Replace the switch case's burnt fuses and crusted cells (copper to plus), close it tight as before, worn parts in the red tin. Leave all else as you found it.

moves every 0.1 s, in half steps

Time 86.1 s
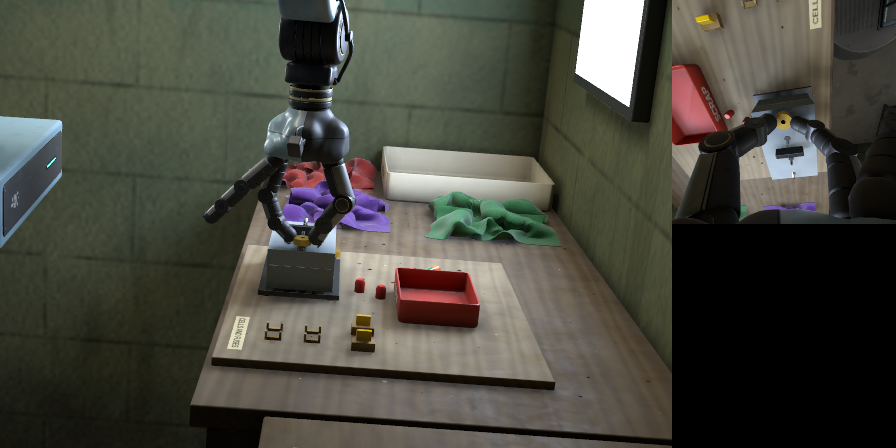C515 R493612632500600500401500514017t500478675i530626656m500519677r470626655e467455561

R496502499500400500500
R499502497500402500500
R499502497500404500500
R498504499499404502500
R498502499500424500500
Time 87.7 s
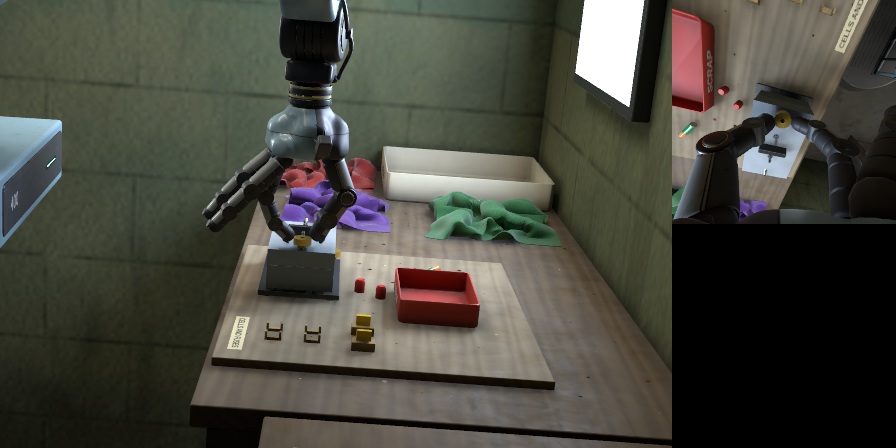C515 R493611632500600500401500489022t500476675i530626656m500520677r470626655e470457556

R500500500500602500500t500494501m500507501r500499501
R500498500500602500500t500495501i500499501
R500498500500602500500m500504501
R500500500499602502500
R500500500502604501500
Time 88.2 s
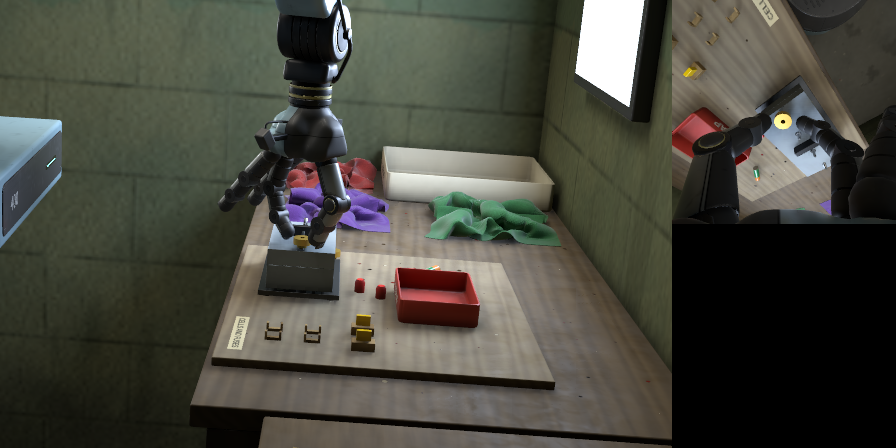C515 R493611632500600500432500573033t500471676i530625657m500527678r470625656e461450568

R500500500502606501500t500499500m500501500
R498498499500606500500
R500498500500606500500
R500500500500608500500e476488536
R500500500500608500500
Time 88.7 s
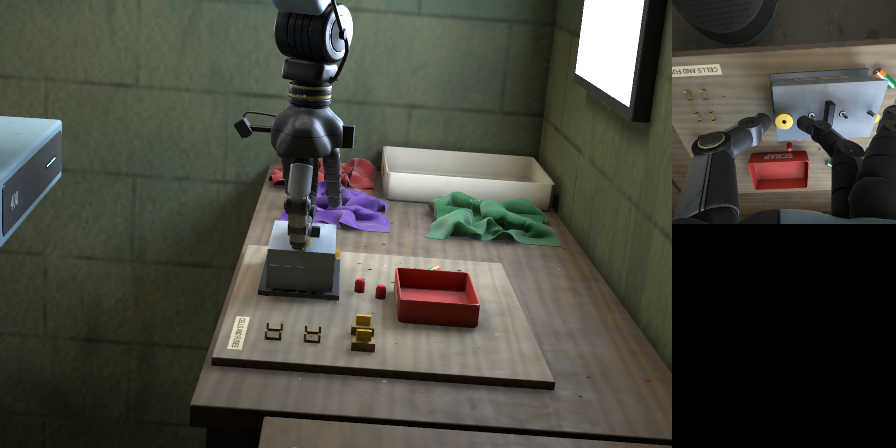C515 R492611632500600500522500597035t500470676i530625657m500528678r470625656e454446579

R500500500500608500500
R500500500502608501500
R498500499502610501500
R501498498500610500500
R499498502500612500500
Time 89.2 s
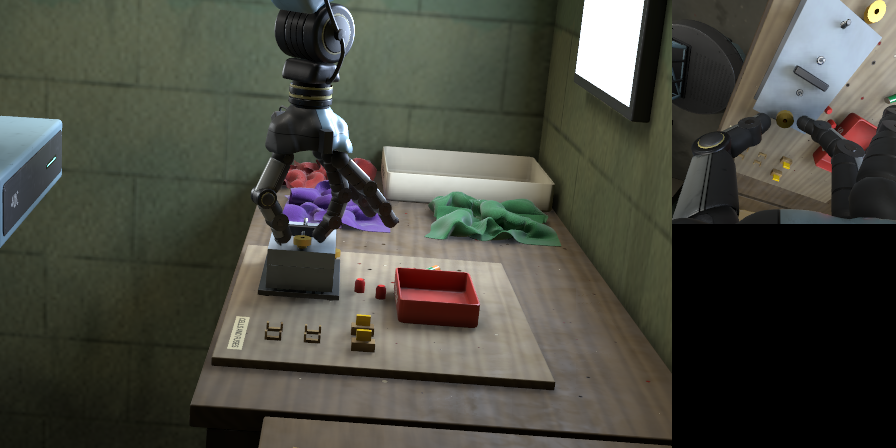C515 R493611632500600500594500534035t500470676i530625657m500528678r470625656e447444589

R499500502500612500500
R499502497500612500500
R500500500500612500500
R500500500502612501500
R500500500502612501500
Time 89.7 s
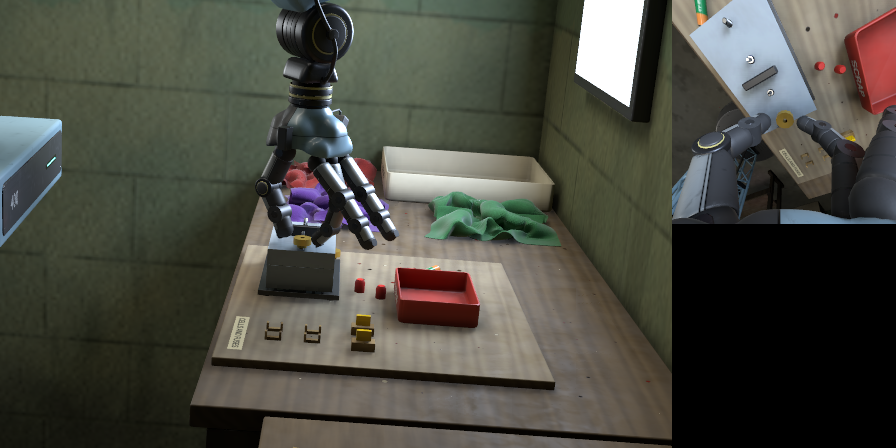C515 R493611632500600501578500438035t500470676i530625657m500528678r470625656e440444599

R499500497499612502500
R497500501499612502500
R499500502500612500500
R501500498500612500500
R500500500500610500500
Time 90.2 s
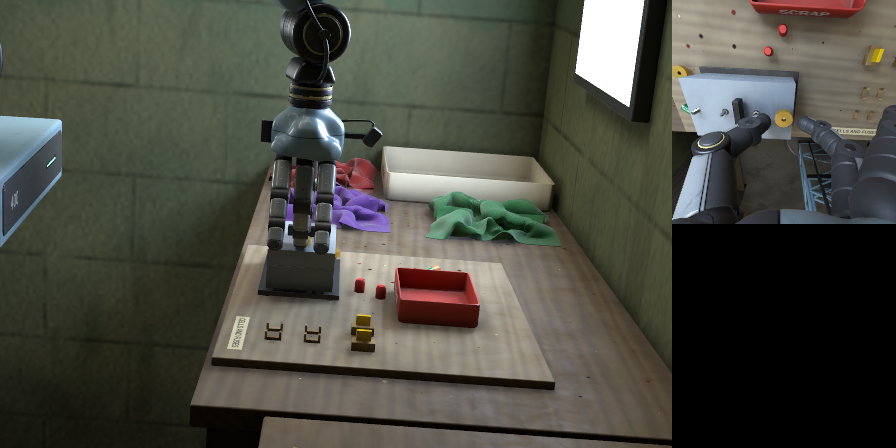C515 R492611632500600501488500401035t500470676i530625657m500528678r470625656e433445610

R500500500500608500500
R500500500500608500500
R500504500499610502500
R500508500499610502500
R500510500500584500500
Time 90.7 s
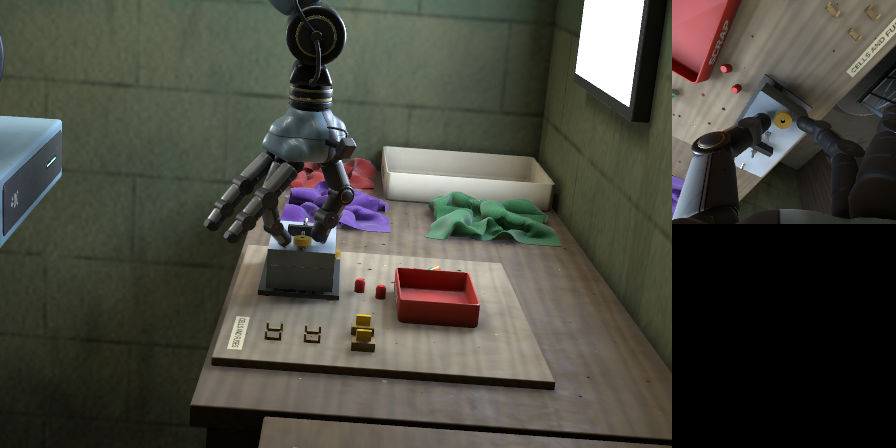C515 R492612632500600500411500455035t500470676i530625657m500528678r470625656e426448622

R501510498500540500500
R501506498
hold
R500502500
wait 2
R500500500t500503500m500496500
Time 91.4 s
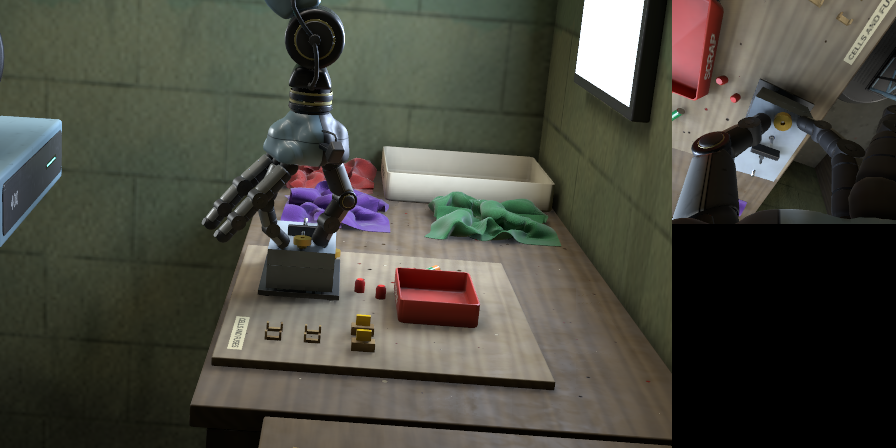C515 R493613632499600500407500464035t500470676i530625657m500528678r470625656e425450625

R501496503t500507500m500493500
R501494503t500510500m500490500
R500498500t500503500m500495499r500499501
Rt500508497i500496503m500487495r500496504
Rt500513495i500492507m500480492r500493506
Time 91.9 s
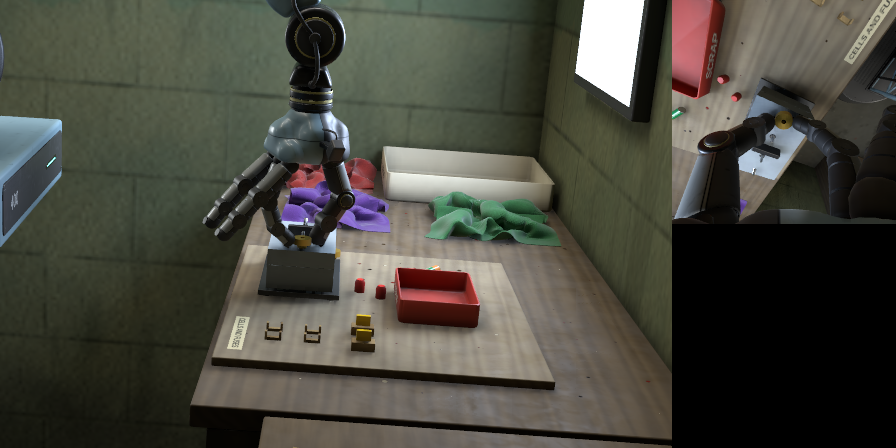C515 R493613632500600500407500463022t500476676i530624658m500521678r470624657e425450624

Rm500480492r500493506
Rt500514495i500492506m500480492r500492506
Ri500497502r500499501
Ri500503497r500508493
Ri500508494r500508493
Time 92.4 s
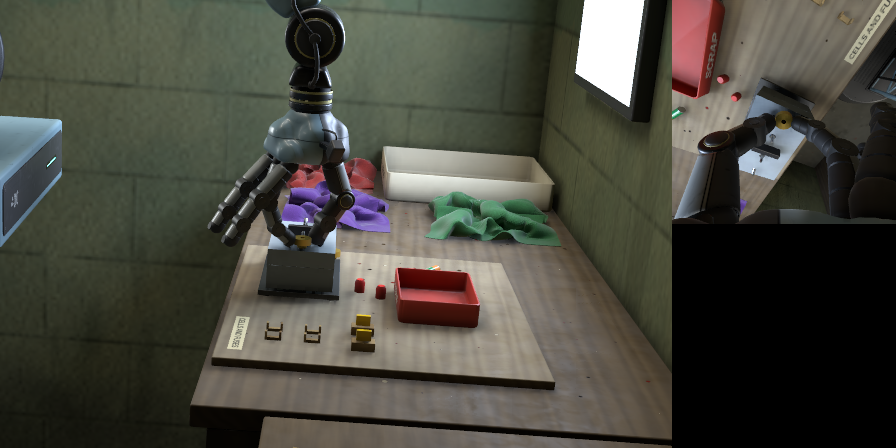C515 R493613632500600500407500463020t500477675i530616664m500519677r470619662e425450624

Ri500508493r500507494
Ri500507494
hold
Ri500503497r500501499
hold
hold
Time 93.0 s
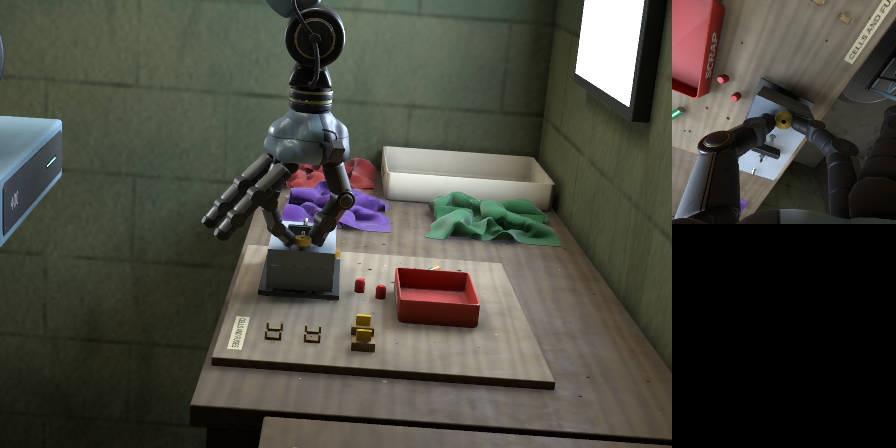C515 R493613632500600500407500463020t500477675i530626656m500520677r470626655e425450624

hold
R501498498498458499500
R501498498499414497500
R501498498501392498500
R501498498500392500500
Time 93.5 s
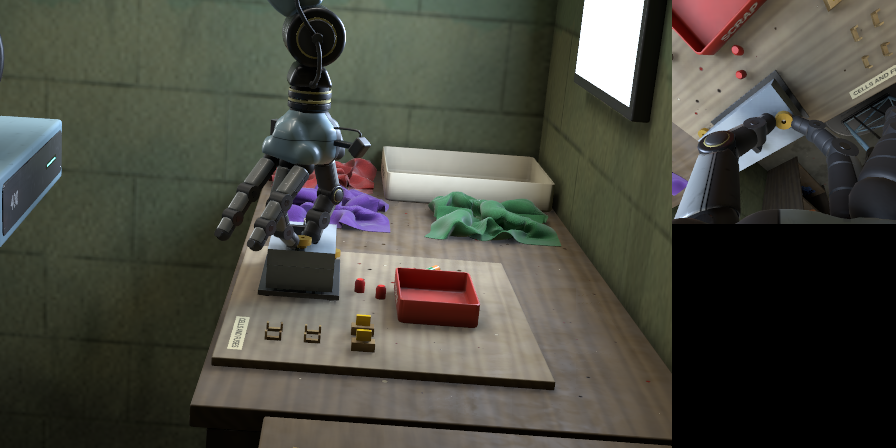C515 R492613632500600500443500418020t500477675i530626655m500520677r470626655e428448619

R502498501500390500500
R502498501500388500500e531490450
R502498501500388500500
R502498501501388498500
R501498503501386498500
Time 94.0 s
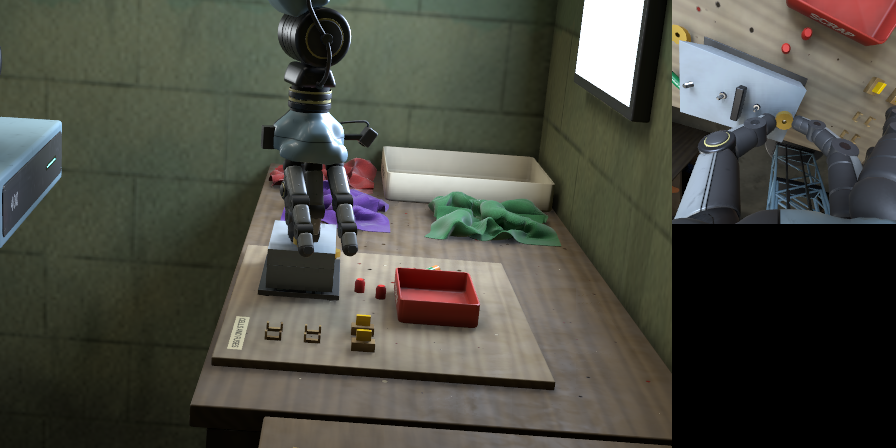C515 R492613632500600500539500408020t500477675i530626655m500520677r470626655e435445608

R501498503500386500500
R503498503500386500500
R501498503500388500500
R501498504500388500500
R501498504500386500500
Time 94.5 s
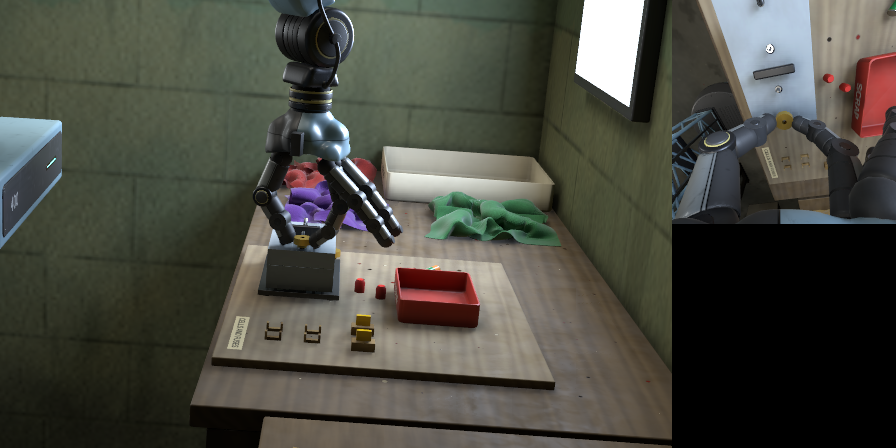C515 R493613632500600499599500485020t500478675i530626655m500520677r470626655e442445598

R501498504502386501500
R499498504502386501500
R498498506500388500500
R498498506500388500500
R496498505500386500500e535508451
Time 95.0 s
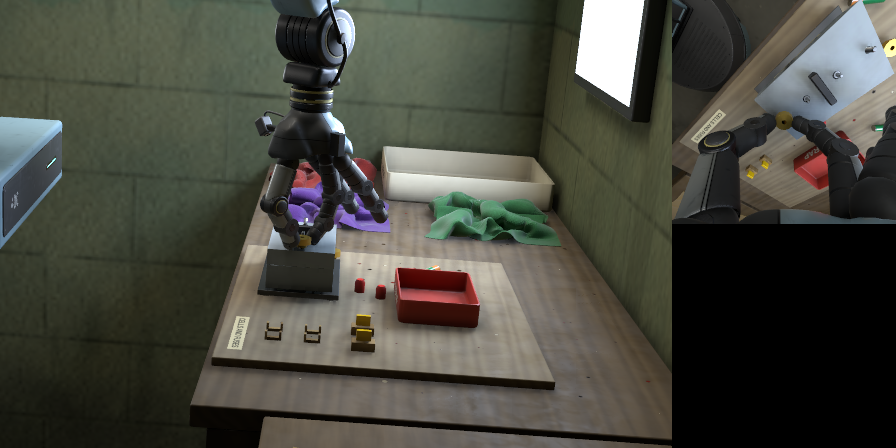C515 R493613632500600499572500569020t500477675i530626655m500520677r470626655e449446587

R497498503500386500500
R497498503500388500500
R497498503500390500500
R497498503500392500500
R496498501499392502500
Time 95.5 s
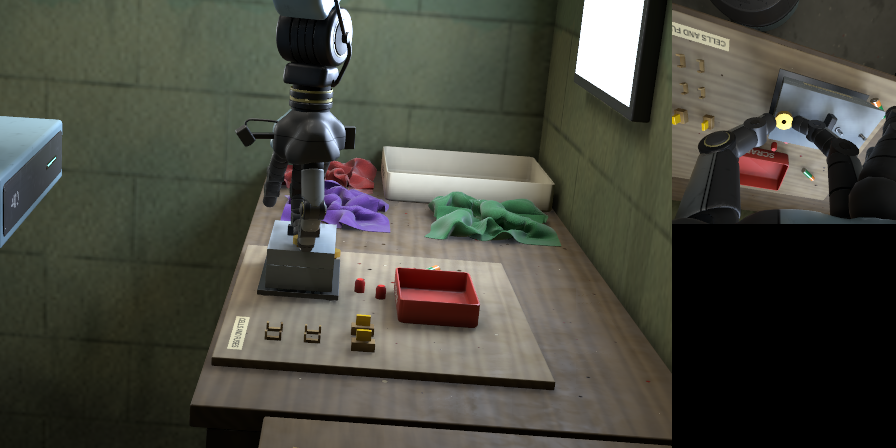C515 R493613632501600500471500596020t500477675i530626655m500520677r470626655e457448575

R496498501499392502500
R496500501500394500500
R496498499500396500500
R496498499500398500500
R498500499499398502500
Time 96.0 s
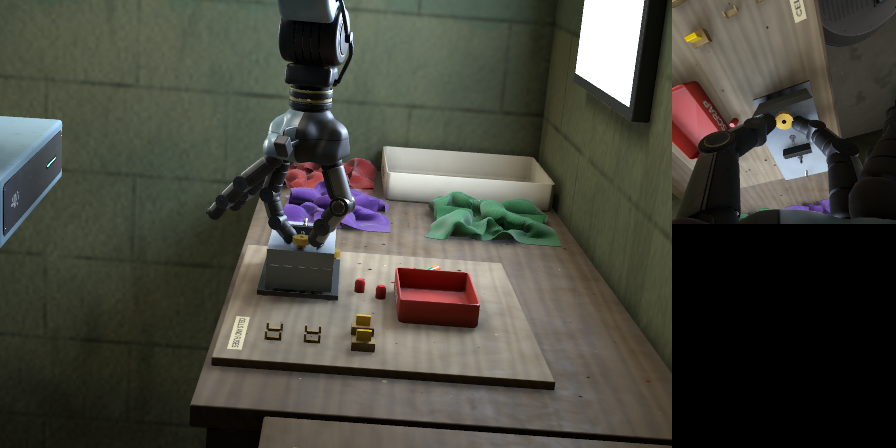C515 R493613633500600500405500532020t500477675i530626655m500520677r470626655e466454564

R499498497498398499500
R499498497498398499500
R499500497500400500500
R499500497500402500500
R499498497500404500500e532538452
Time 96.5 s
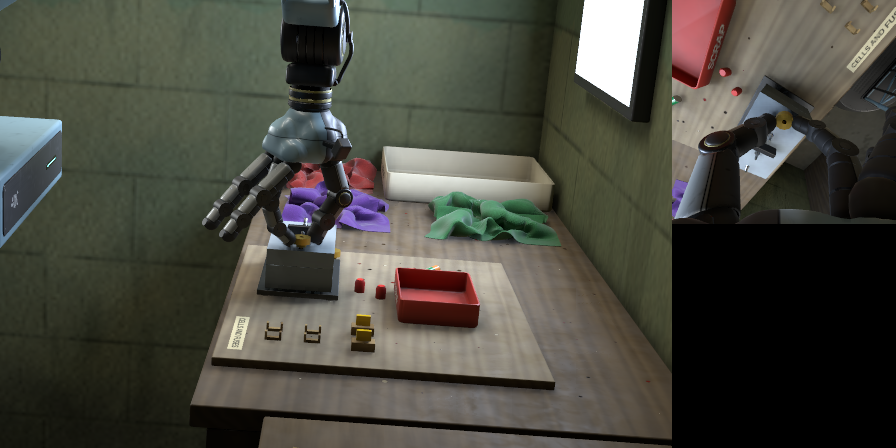C515 R493612633500600500412500453020t500478675i530626655m500520677r470626655e474461553

R501498498498426499500
R503500497500462500500
hold
hold
hold
R501498498t500507498m500489497
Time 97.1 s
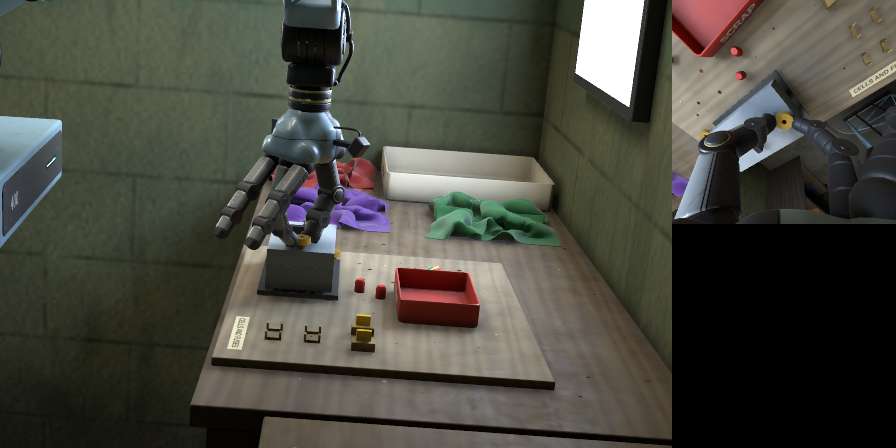C515 R492612633500600500433500426020t500478675i530626655m500520677r470626655e477466548

R500496500500508500500t500499500m500499500
R500494500500542500500m500501500
R501494498500578500500
R500494500500596500500t500499500
R500496500499600502500m500501500
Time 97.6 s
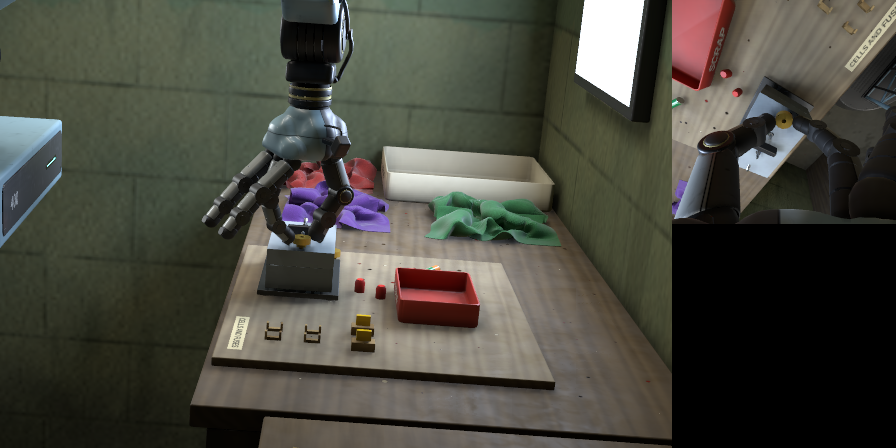C515 R493611632500600500407500463022t500476675i530626655m500522678r470626655e472460553

R500498500499600502500t500495500m500505500
R500500500500602500500t500495500i500499501m500506500r500499501
R500500500500602500500t500495500
R500498500500602500500
R500498500500602500500i500499501r500499501
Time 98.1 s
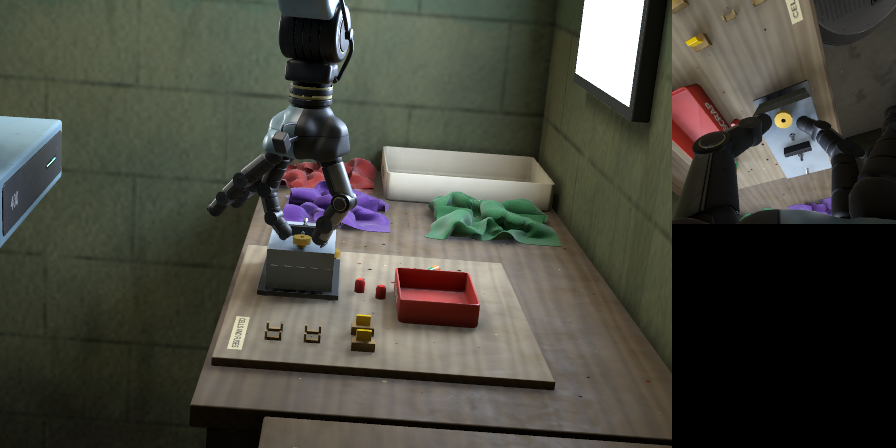C515 R493611632500600500414500551034t500471675i530625656m500528678r470625656e464452565

R498498499500604500500
R498500499500606500500
R500500500502606501500e474486537
R500500500502608501500
R500500500500608500500
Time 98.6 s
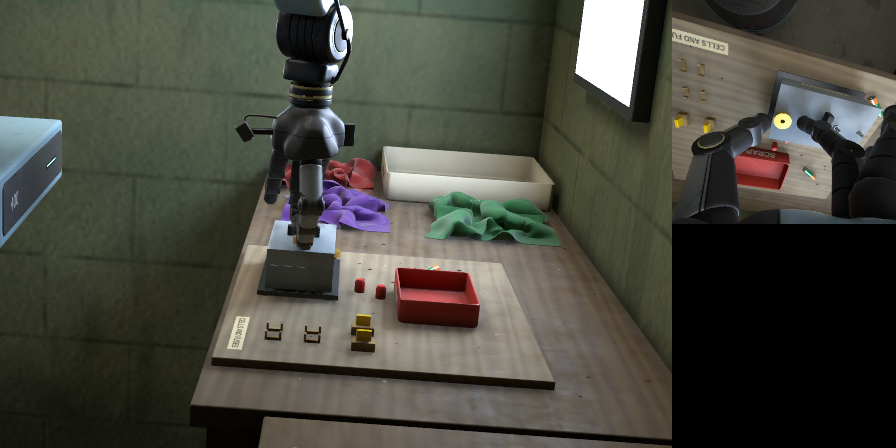C515 R493611632500600500493500600035t500470675i530625657m500528678r470625657e456447576

R500500500500606500500
R500498500500606500500
R501498498500608500500
R500500500500610500500
R499500502500612500500
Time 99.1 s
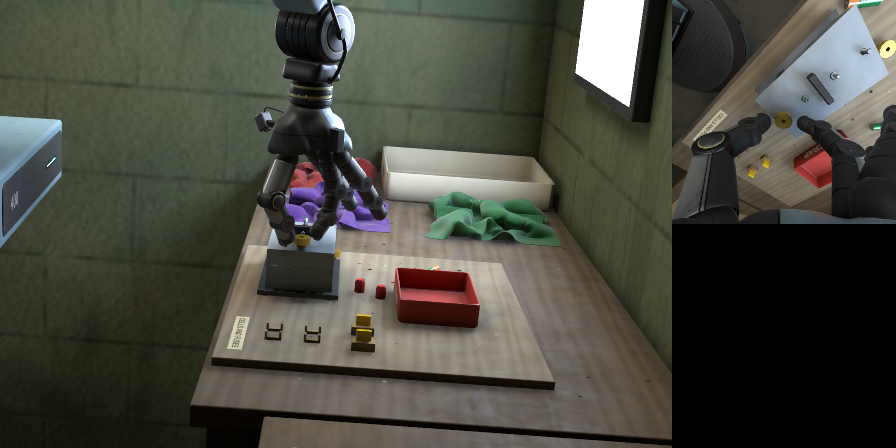C515 R493611632500600500579500561035t500470675i530625657m500528678r470625657e448445587

R500498500502612501500
R498498499502612501500
R498500499500612500500
R500502500500612500500
R500500500500612500500
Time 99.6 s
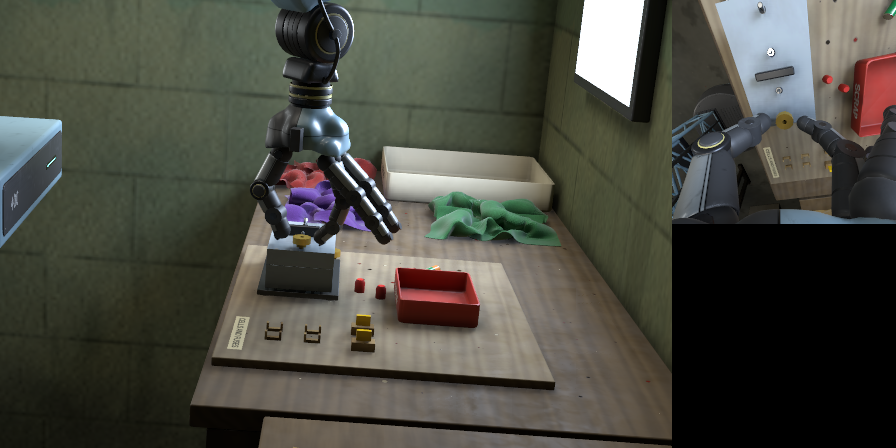C515 R493611632500600500593500464035t500470675i530625657m500528678r470625657e441444597

R501500498499612502500
R500500500499612502500
R499500502500612500500e476504536
R500500500500612500500
R499500497500612500500
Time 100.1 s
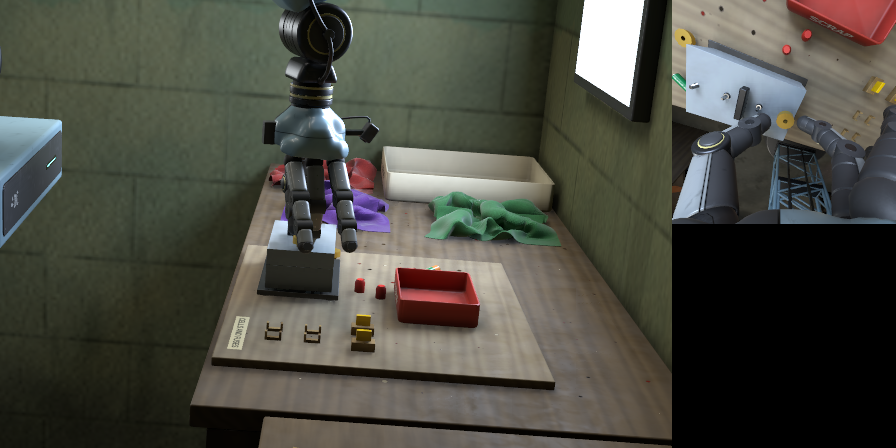C515 R493611632500600500518500402035t500470675i530625657m500528678r470625657e435445607

R500500500500610500500
R499500502500608500500
R500500500500608500500
R501504498500610500500
R500508500499610502500
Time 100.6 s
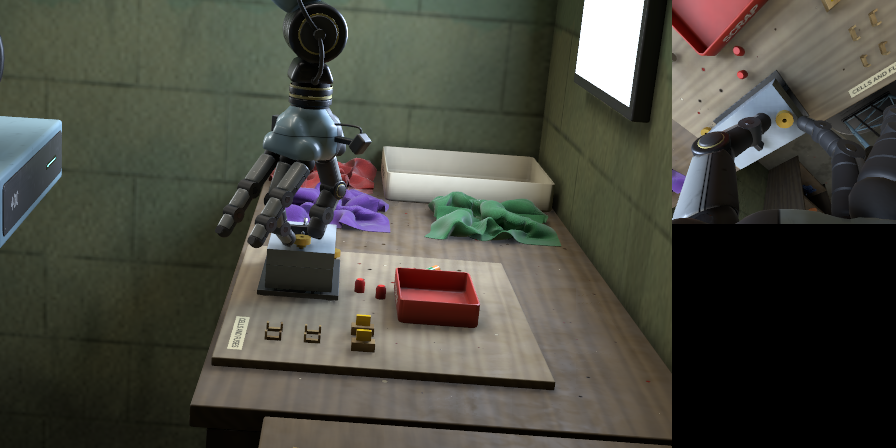C515 R493612632500600500427500432035t500470675i530625657m500528678r470625657e428447618

R500510500499584502500
R500510500500540500500
R501506498e495508513
Re497504509
hold
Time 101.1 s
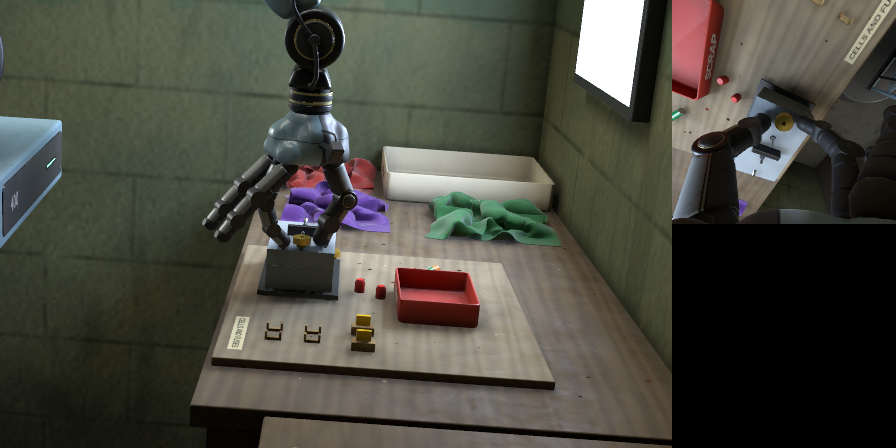C515 R493613632500600500407500464035t500470675i530625657m500528678r470625657e425450625

hold
hold
R498498499t500503500m500497500
R498494499t500506500m500494500
Rt500510500m500490500
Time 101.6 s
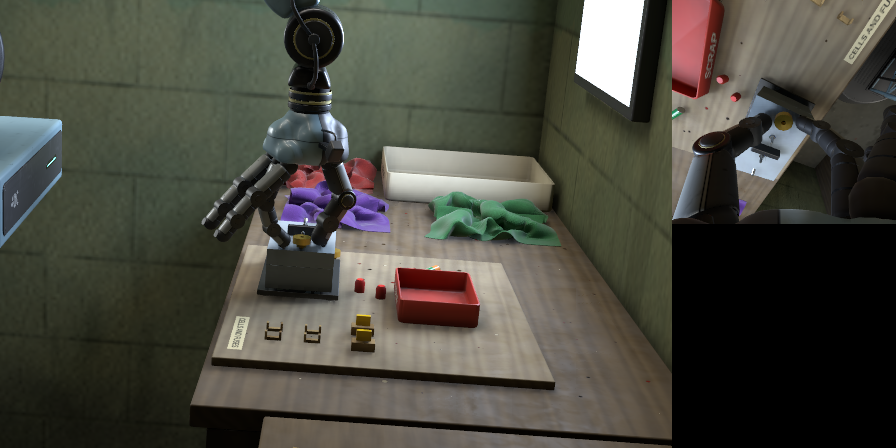C515 R492613632500600500407500463030t500472675i530625657m500525678r470625657e425450624

R500500500t500502500i500499501m500496499r500499501
Rt500507498i500495505m500488496r500494505
Rt500512496i500493506m500482493r500493506
Rt500513495i500493506m500481492r500492506
Rt500514495i500492506m500481493r500492506
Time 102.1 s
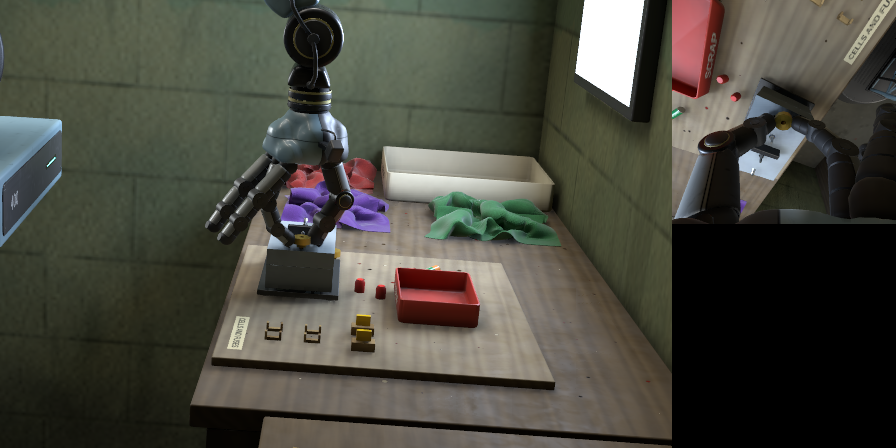C515 R492613632500600500407500463019t500477675i530619662m500519677r470618662e425450624

Ri500492506r500492506
Ri500492506r500492505
Ri500508494r500508494
Ri500508494r500508494
Ri500505496r500508494
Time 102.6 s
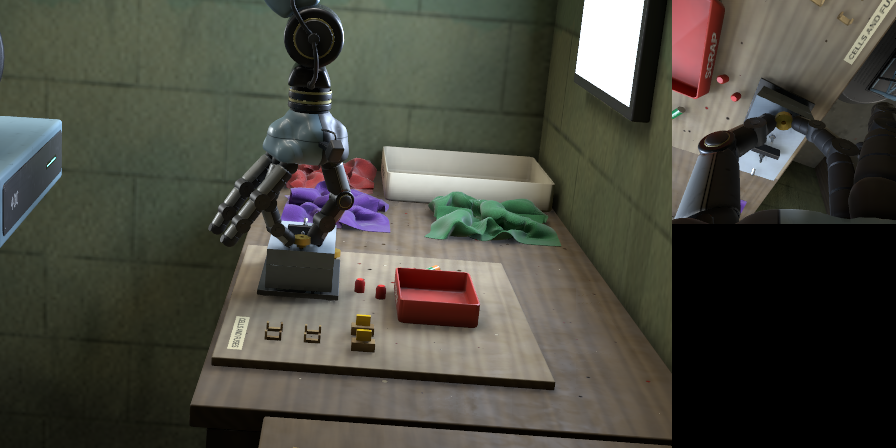C515 R492613632500600500407500463019t500478675i530618663m500520677r470617663e425450624

Ri500503497r500508493
Ri500504496r500506495
Ri500506495
hold
hold
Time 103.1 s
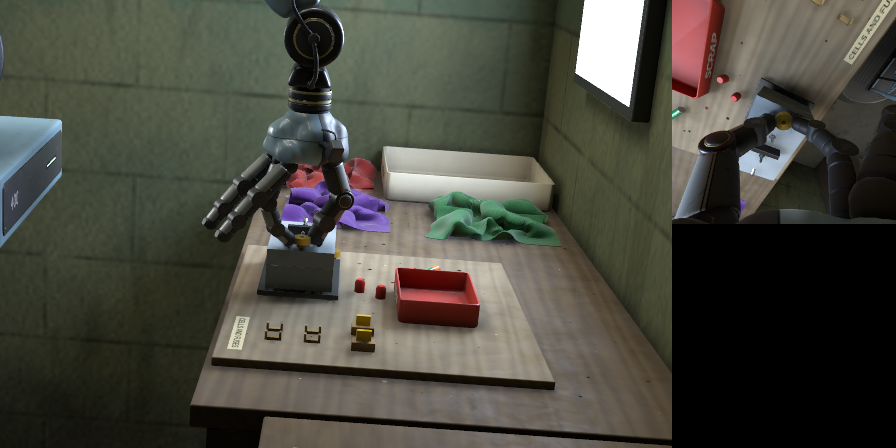C515 R492613632500600500407500463019t500478675i530625657m500520677r470625657e425450624

hold
hold
R500500500500458500500
R500500500500414500500
R501498498500392500500
R500498500501392498500
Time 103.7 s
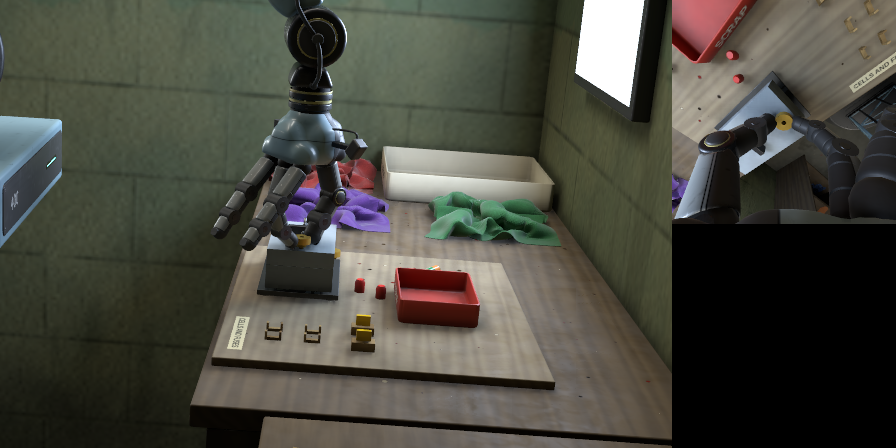C515 R492613632500600500428500430019t500478675i530625657m500520677r470625657e428448619

R500500500501392498500
R500498500501390498500
R500498500500388500500
R499498502500388500500
R501498503500388500500
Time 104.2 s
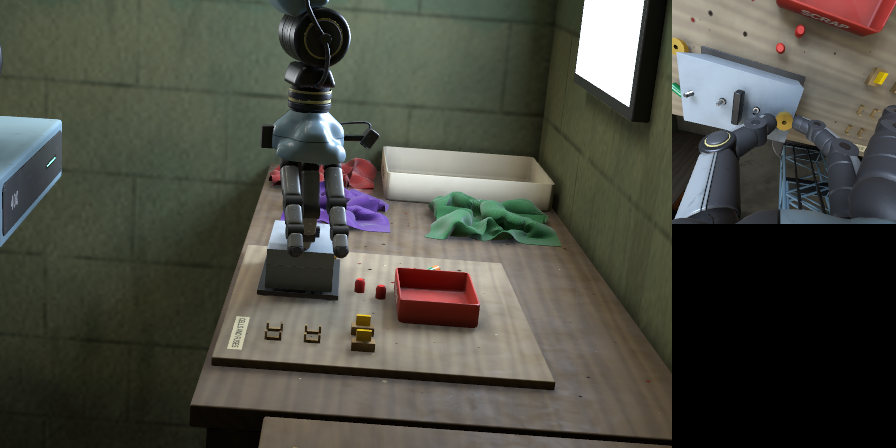C515 R492613632500600500520500402019t500478675i530625657m500520677r470625657e435445608

R499498502501388498500
R499498502501386498500
R499498502500386500500
R499500502500388500500
R499498502500388500500e533502450
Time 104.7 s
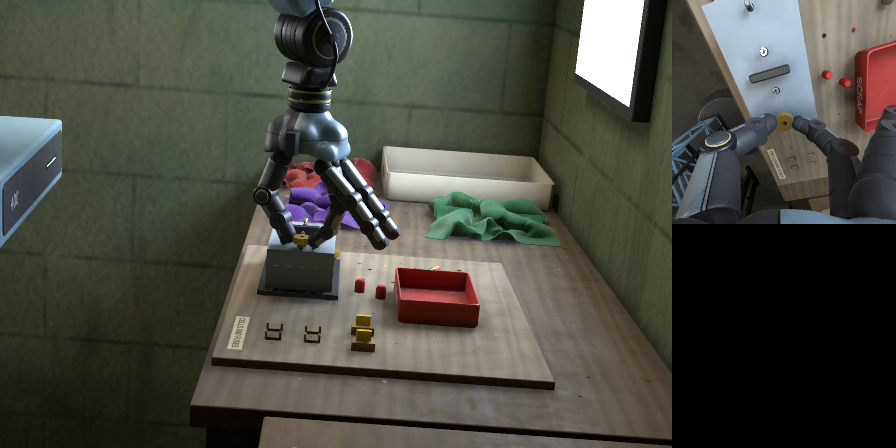C515 R492613632500600500597499475019t500479675i530624657m500520677r470625657e442445598

R499498502500388500500
R499500502499388502500
R499498502499388502500
R499498502500388500500
R497498501500388500500
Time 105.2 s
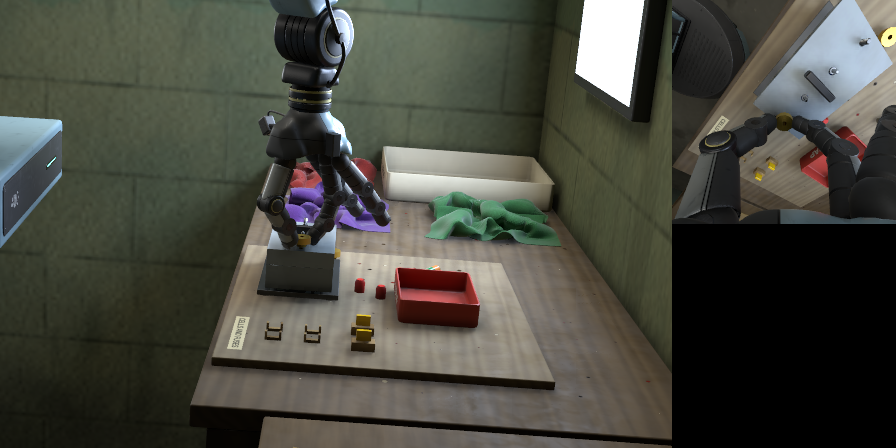C515 R493613632501600500572500570018t500478675i530624657m500520677r470625657e450445587

R497500501500388500500
R497500501499388502500
R497498501499390502500
R497500501499392502500
R497500501500394500500
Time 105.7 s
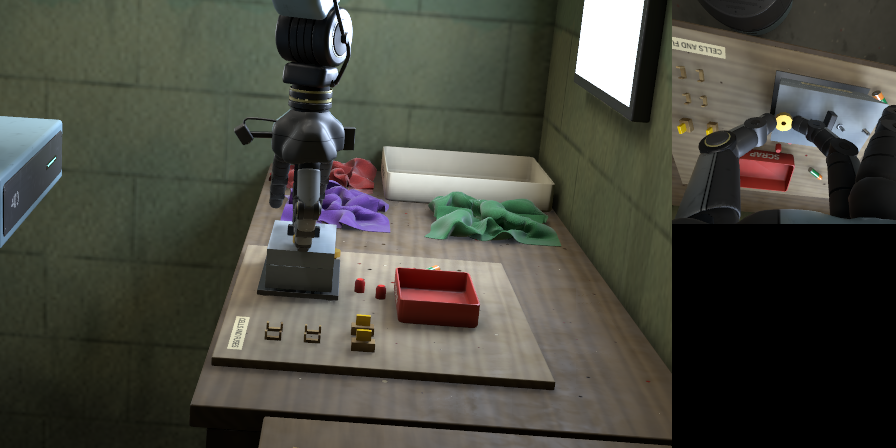C515 R493613632500600500480500598018t500478675i530625657m500519677r470625657e457448575

R497500501500394500500
R497500501500394500500
R497500501500396500500
R497500501498398499500
R497500501498398499500
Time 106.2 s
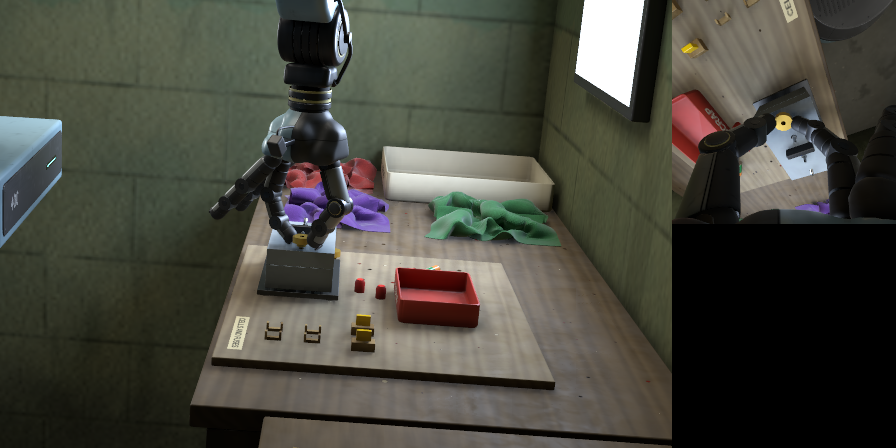C515 R493613632500600500409500541018t500477675i530624657m500519677r470625657e465453564

R497500501500398500500
R498500499499400502500
R498500499499402502500
R498502499500402500500e534538453
R498502499500404500500
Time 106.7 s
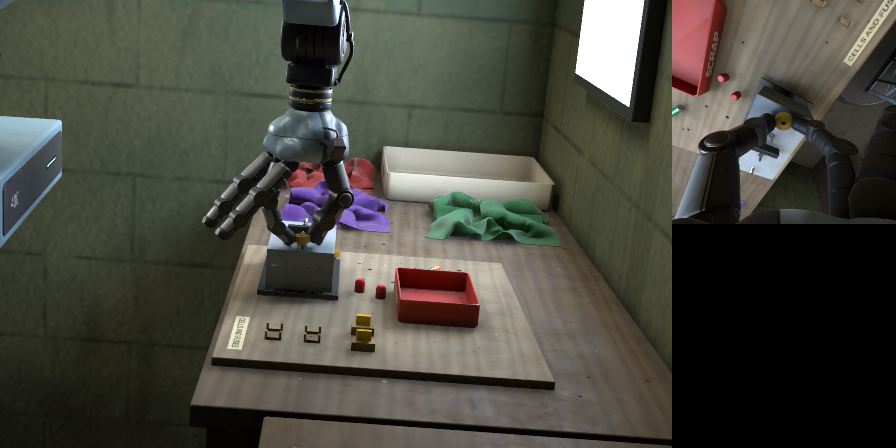C515 R492612632500600500412500453018t500478675i530624657m500519677r470625657e474461552

R498500499500426500500
R499496502500462500500
R497494501
R498490499
R500490500
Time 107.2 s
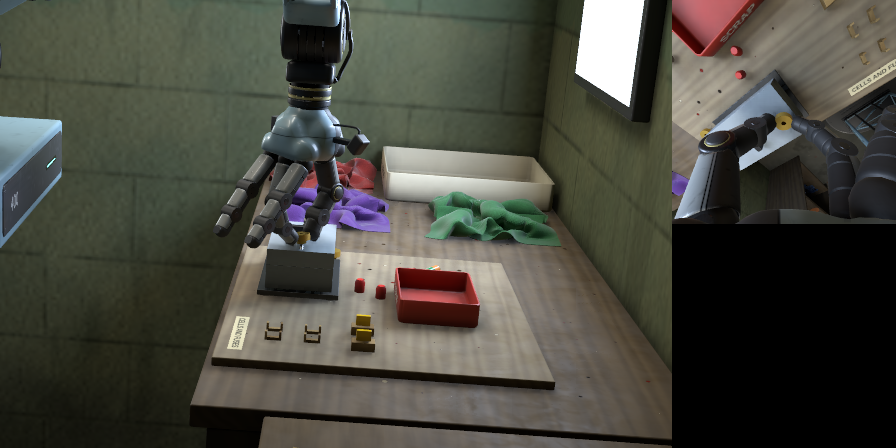C515 R492611633500600500433500426018t500478675i530624657m500519677r470625657e476465548

hold
hold
hold
hold
R499492497
